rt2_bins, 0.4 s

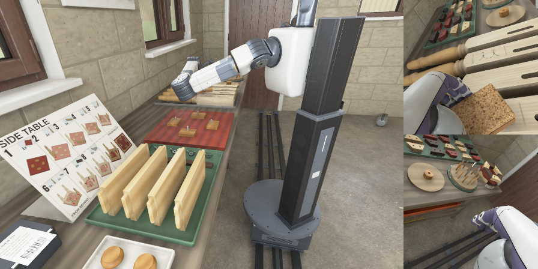R 540 -338 1063, 0 0 -100, 100 0 0, 96, tips 15 -12 123, 21 106 124, 4 106 125, -13 107 122, -28 104 102. L 566 249 881, -6 -24 -97, -96 29 -2, 56, tips 16 -10 125, 20 -82 125, 4 -80 125, -13 -78 122, -28 -77 109. Base. Camera -704 811 1284, 81 -34 -47, -41 -91 -3

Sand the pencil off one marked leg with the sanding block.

0 128 128 128 128 128 128 0 128 128 128 128 128 128 128 128 128 128 128 128 128 128 128 128 110 128 127 131 77 147 128 128 128 128 128 128 128 128 128 128 128 128 128 128 128 128 128 128
